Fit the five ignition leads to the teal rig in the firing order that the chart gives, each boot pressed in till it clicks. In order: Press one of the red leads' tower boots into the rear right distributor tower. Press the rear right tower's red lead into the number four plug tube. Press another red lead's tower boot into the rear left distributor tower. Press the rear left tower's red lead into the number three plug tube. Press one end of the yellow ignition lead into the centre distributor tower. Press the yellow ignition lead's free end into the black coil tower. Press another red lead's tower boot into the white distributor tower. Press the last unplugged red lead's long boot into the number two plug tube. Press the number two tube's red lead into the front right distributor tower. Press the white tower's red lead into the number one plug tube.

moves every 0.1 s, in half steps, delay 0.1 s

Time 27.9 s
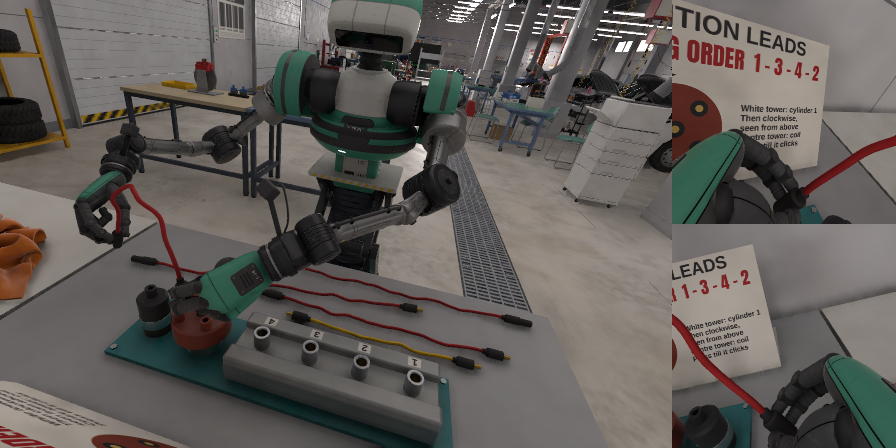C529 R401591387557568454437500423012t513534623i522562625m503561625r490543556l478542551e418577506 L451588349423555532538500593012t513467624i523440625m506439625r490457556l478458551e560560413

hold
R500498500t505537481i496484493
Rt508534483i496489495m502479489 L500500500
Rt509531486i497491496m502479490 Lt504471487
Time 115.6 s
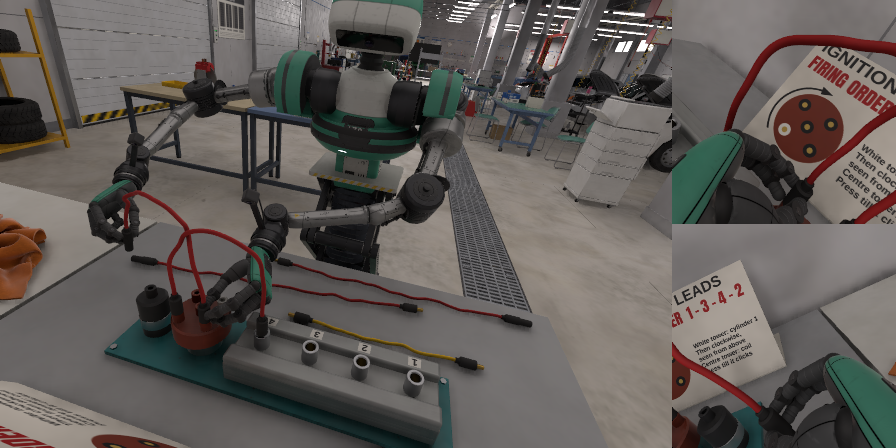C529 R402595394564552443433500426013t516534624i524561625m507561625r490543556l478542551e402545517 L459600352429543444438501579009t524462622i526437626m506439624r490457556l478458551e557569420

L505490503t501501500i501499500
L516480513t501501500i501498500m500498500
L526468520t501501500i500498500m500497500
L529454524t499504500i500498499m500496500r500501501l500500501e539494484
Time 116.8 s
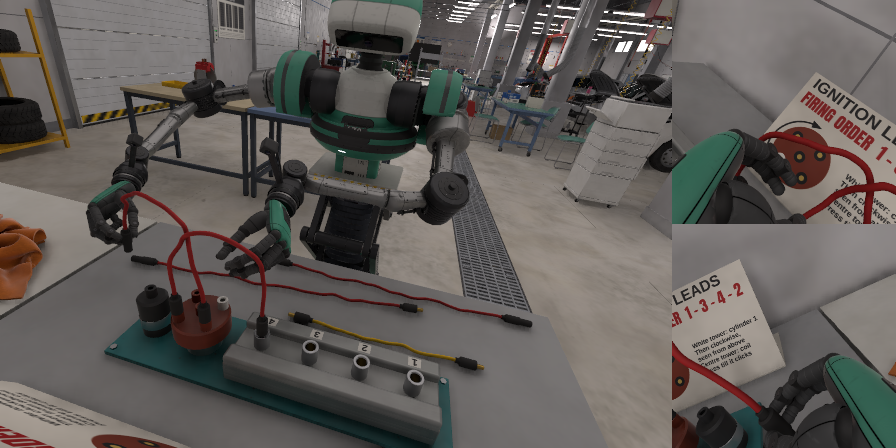C529 R401595393564552443433500426013t516534624i524561625m507561625r490543556l478542551e402545517 L466578357429543445439500579025t516473624i524433625m507433625r490459564l478460558e568565414

Ll501500501
Rt502524491 L502500501502502500500t500503500i500497500m500497500r500501501
R500500502498502499500 L510502506503504497500m500496500l500501501
R499500504495502495500 L521504511504506493500t500503500
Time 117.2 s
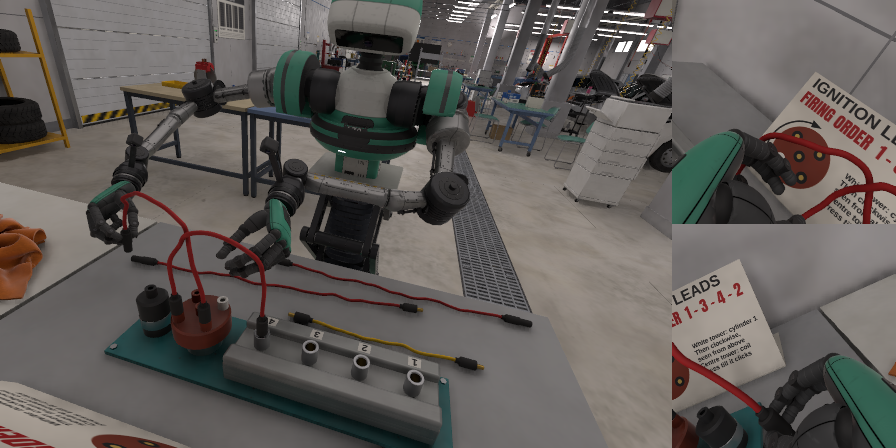C529 R401595393564552443433500426013t516533624i524561625m507561625r490543556l478542551e402545517 L466578358428544446439500580028t515475624i524431625m507432625r490460566l479460559e568565414

R500502508492502492500 L543508522507510488500
R497502513489504490500 L559510530510514483500e570494492
R495502520488506486500e522550529 L576512538513518478500e587488494
R493502522486506485500e531564531 L585514542514522476500e597484498
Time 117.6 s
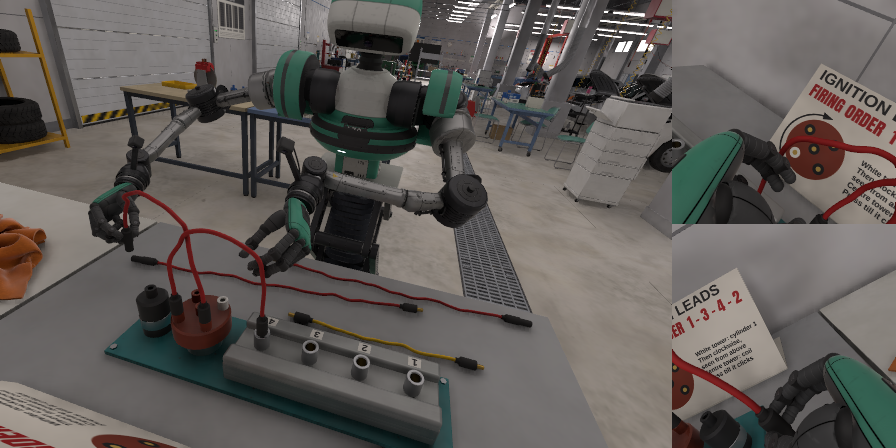C529 R401595395565544438431499427013t516533624i524561625m507561625r490543556l478542551e403549520 L476580363429554454446501584031t515477624i524430625m507430625r490460566l478461560e577565413

R493506522486506485500e538570529 L590518539516522473500e600480505
R493506520484506486500e541568525 L592518530515522471500e599472510
R493504520484506486500i498488496m499490495e547566521 L595518517513522472500e599464514
R497504521486506485500e548564519 L599520508513524470500e598460518
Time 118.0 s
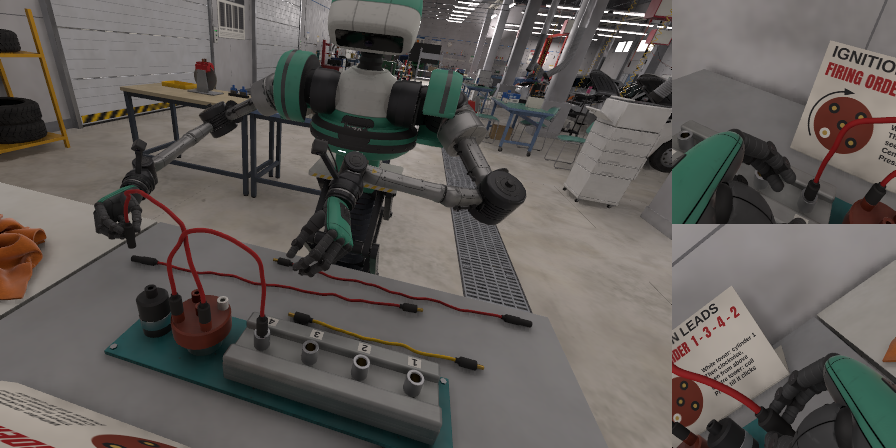C529 R399596399566531432428499430013t516533624i524561625m507561625r490543556l478542551e411562526 L495584371435570471460501591031t515477624i524430625m507430625r490460566l478461560e597561414

R503502520488506486500e544552518 L601520501513524470500e593456524
R510500522491504490500e536536520 L602520497511524470500e586454530
R516496523e530524521 L602520495509522469500e579454534
R524494523497500497500e523512525 L600520497509522469500e572454537
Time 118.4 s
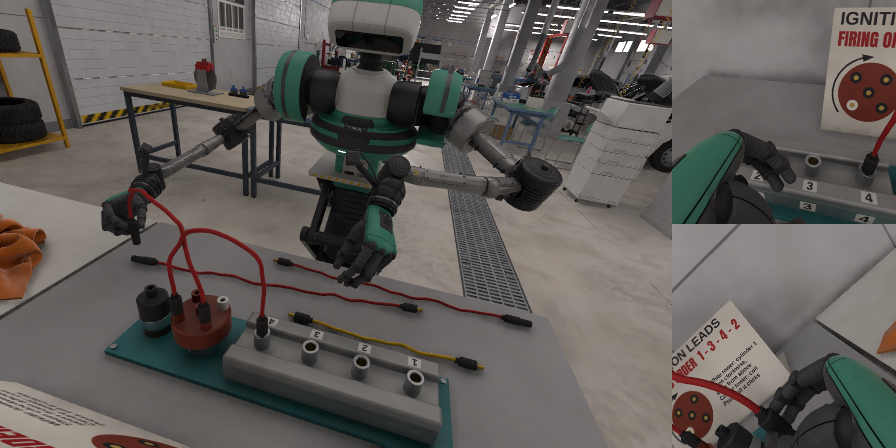C529 R400596404565520427426500433013t516534624i524561625m507561624r490543556l478542551e419572530 L516589371448584486476501597031t515477624i524430625m507429625r490460566l478461560e617553419

R529492524498498499500e515502527 L600522497507522469500
R529492524e512496530 L600522497504522468500
R529492524e512494530 L600522497504522468500
R531492523e514494530 L598522496504524468500
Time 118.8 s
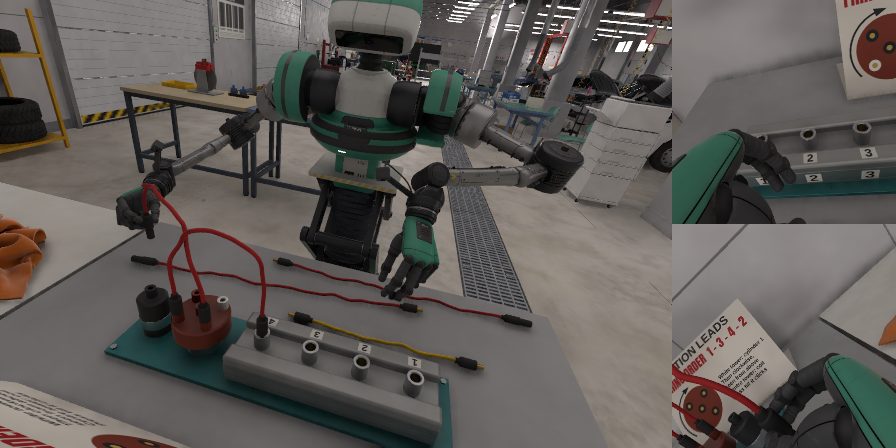C529 R406594409566519427426500433013t516534624i524561625m507561624r490543556l478542551e423573536 L538594371467594496491501600031t515477624i524430625m507429625r490460566l478461560e630544427

R531490525498498499500e513494528 L596522490502522468500
R529492526e513494528 L594522482500522469500
R529492524e515494527 L591522468498522469500
R531492523500498500500e517496525 L587522459498522469500
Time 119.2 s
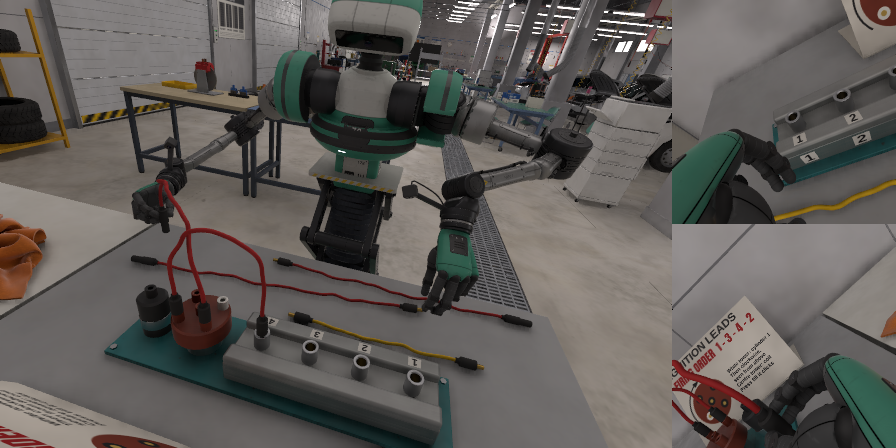C529 R412593414566518428426500432013t516534624i524561625m507561624r490543556l478542551e426572542 L558599368488599500508501600031t515477624i524430625m507429625r490460566l478461560e638538435

R531492523 L583524452496522470500
R531492523t503526489i497487495m499489495 L577526454495520470500
R534490520500496498500t503529487i497485494m499487494 L562530461496516476500
R540490519t504531486i497484493m499486494 L544534472497512482500
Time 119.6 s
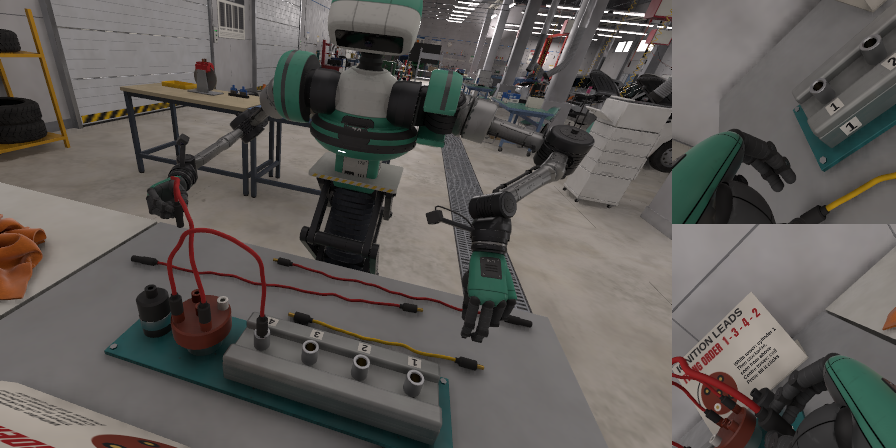C529 R419591418567519428427500432013t516534624i524562625m506561624r490543556l478542551e429570548 L575605358509600497523501597031t515477624i524430625m507429625r490460566l478461560e640536437

R553492513500492500500t504535482i497481492m499484492 L525532485
R570494507500488502500t504536482 L511526493499502496500
R586492499500484502500i497480492
R597492492500482502500e480484495 L498504500
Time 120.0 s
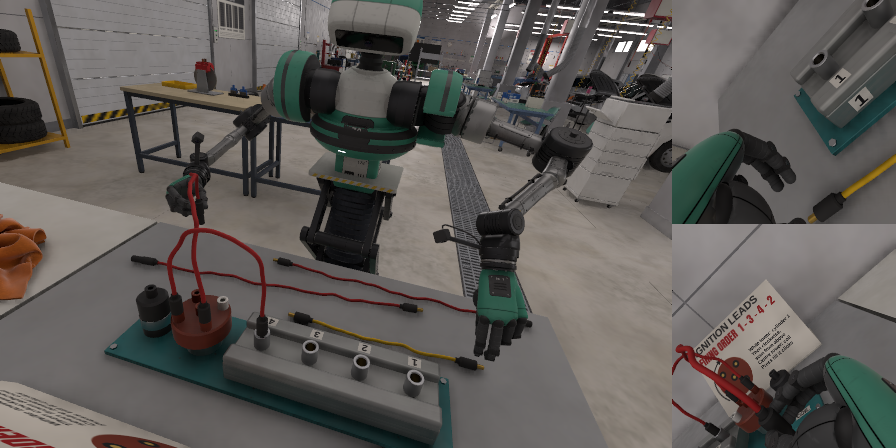C529 R431590421571519433431500427012t516534624i524561625m506561624r490543556l478542551e431568552 L581611355515599496527499596031t515477624i524430625m507429625r490460566l478461560e640537437

R605492490500482502500t504535483i496481493e469482485
R607492489500482502500t504533484i496483493m499485493
R606492485500484502500t504532485 L500500500
R606490479500486500500t503530486i497483493m499486494
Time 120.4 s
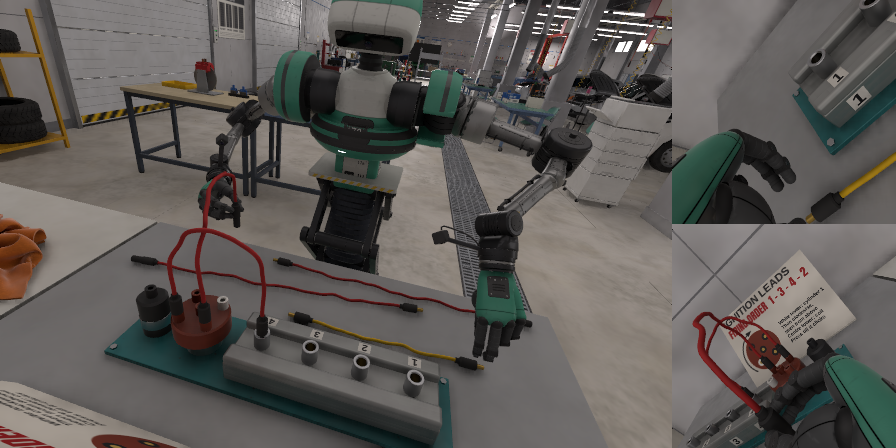C529 R453588418579520442441499419012t516534624i525561625m507561624r490543556l478542551e425565549 L580611355515599496527500596031t515477624i524430625m507429625r490460566l478461560e640538437

R605492473t503529487i497484494m499487494
R601490468i496485494e442486410
R595490461500504500500e461508405
R592492456500508500500t503528488
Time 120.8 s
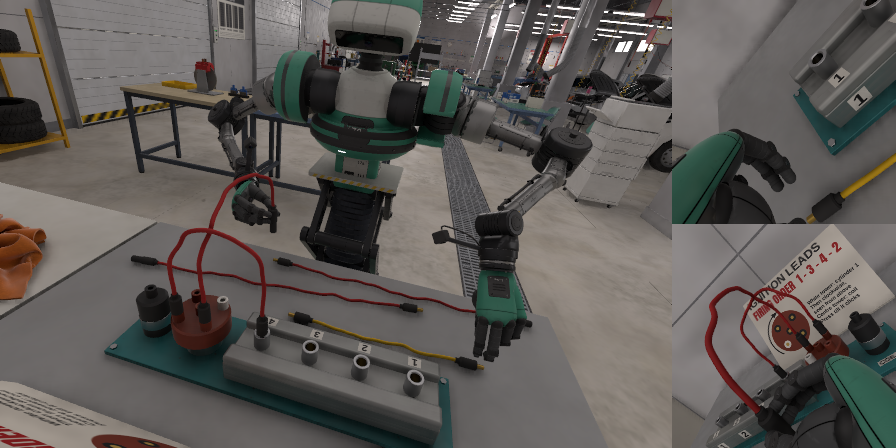C529 R475586413581520446445499417012t516534624i524561625m507561624r490543556l478542551e414562535 L580611355515599496527500596031t515477624i524430625m507429625r490460566l478461560e640538437

R595492453500510500500m498488495
R595492451500510500500i498484494
R588490442502512500500
R580492432502516501500t503529487
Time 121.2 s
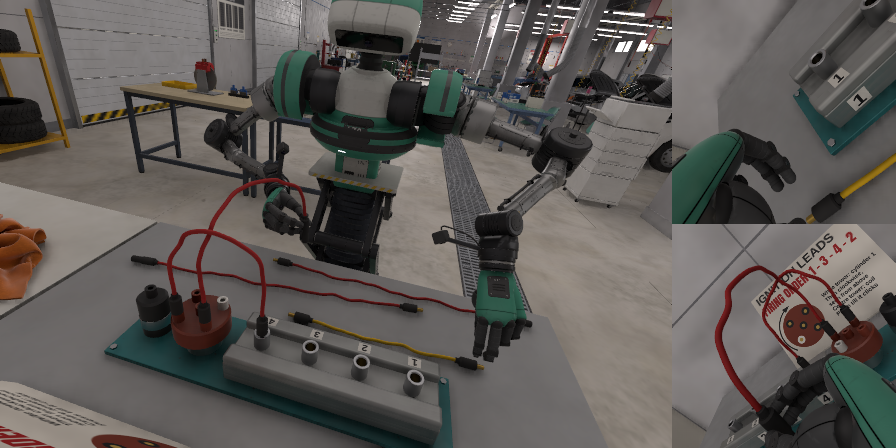C529 R493585402577519439438500421012t516534624i524562625m505560624r490543556l478542551e417574517 L580611355515599496527500596031t515477624i524430625m507429625r490460566l478461560e639538437

R569492422503522503500
R559492415505524505500
R551492409505526505500
R547494408505528505500
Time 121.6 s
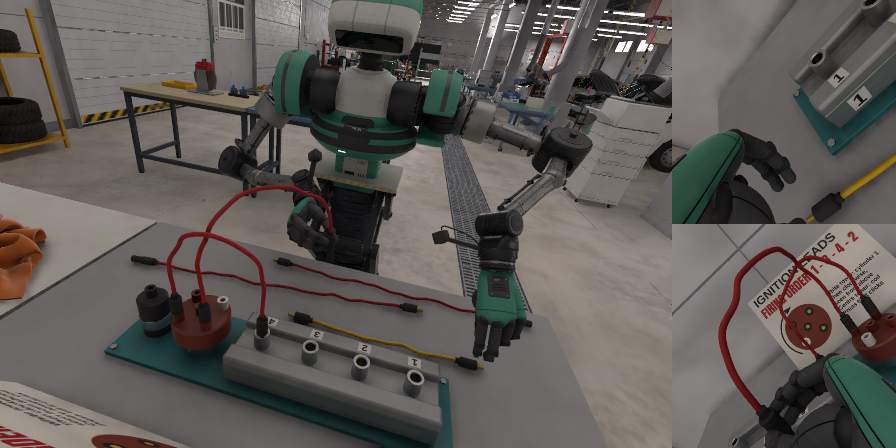C529 R507584385567523429427500432012t516534624i524562625m505560625r490543556l478542551e433588498 L580611355515599496527500596031t515477624i524430625m507429625r490460566l478461560e640538437

R534498409508526508500
R516502409513524509500
R489510410520520513500
R468520413524516514500
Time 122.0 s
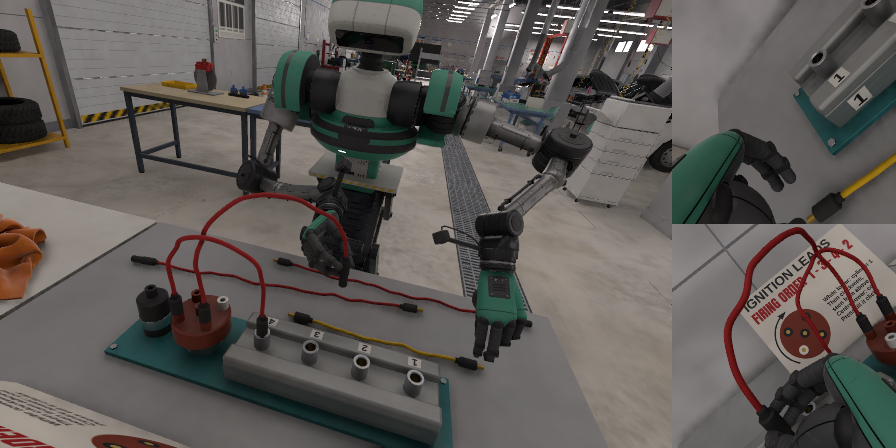C529 R512585366552531420416500445012t516534624i524562625m505560625r490543556l478542551e451592480 L580611355515599496527500596031t515477624i524430625m507429625r490460566l478461560e640538437

R455522423527512516500
R452522434524508514500e520478456
R463516454519506512500
R476512471512504507500t502528488
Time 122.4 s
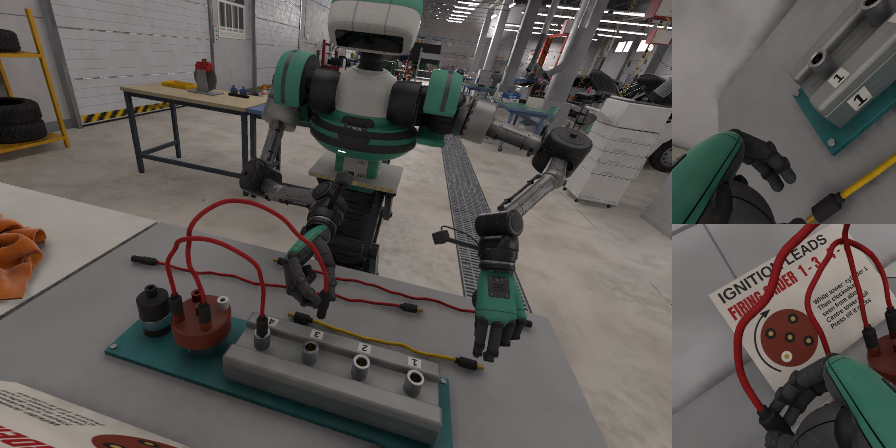C529 R503590351542550424412500452012t516534624i524562625m505560625r490543556l478542551e457587467 L580611355515599496527500596031t515477624i524430625m507429625r490460566l478461560e640538437

R488502485
R495502495502502501500
hold
hold
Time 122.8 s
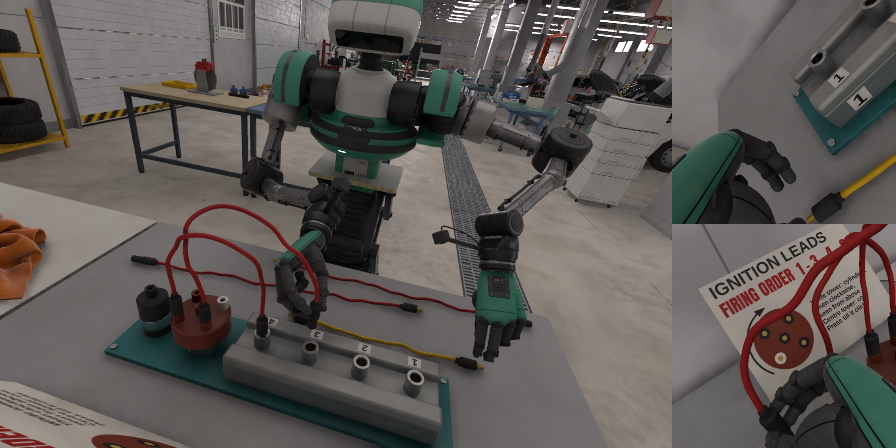C529 R501591348539554426411500454012t515534624i524562625m505560625r490543556l478542551e458585464 L580611355515599496527500596031t515477624i524430625m507429625r490460566l478461560e640538437

hold
hold
hold
hold
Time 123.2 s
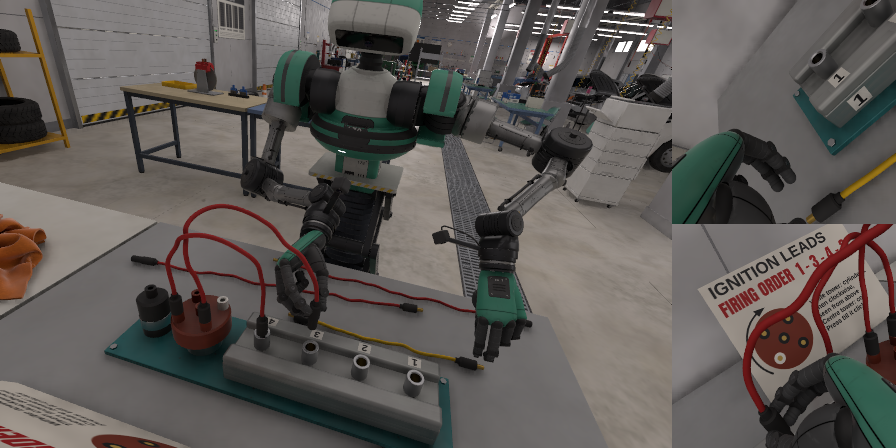C529 R501591348539554425411500454012t515534624i524562625m505560625r490543556l478542551e459585464 L580611355515599496527500596031t515477624i524430625m507429625r490460566l478461560e640538437

hold
hold
hold
hold
